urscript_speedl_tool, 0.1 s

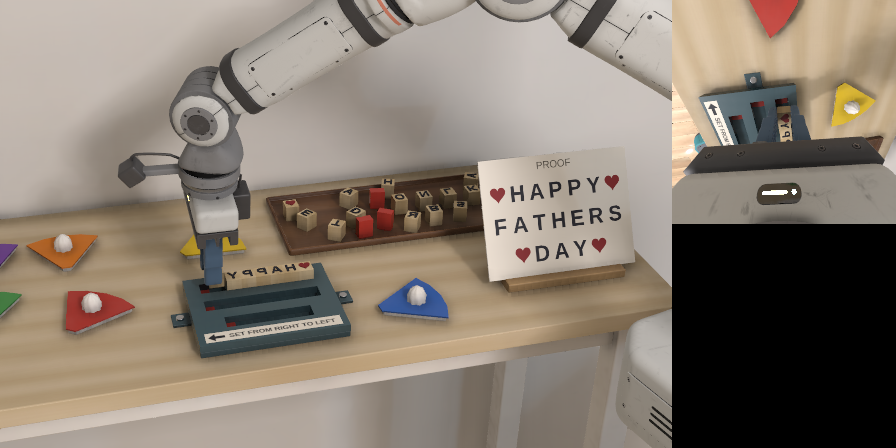R -142 696 1102, -4 99 12, -25 -13 96, 19. Base. Camera 743, 1 50 87, 100 -1 0

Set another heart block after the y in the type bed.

speedl(in_tool([-0.002, -0.004, 0.012, 0.00, 0.00, 0.00]), a=5)
rq_move(255)
set_base([0.000, 0.000, 0.00])
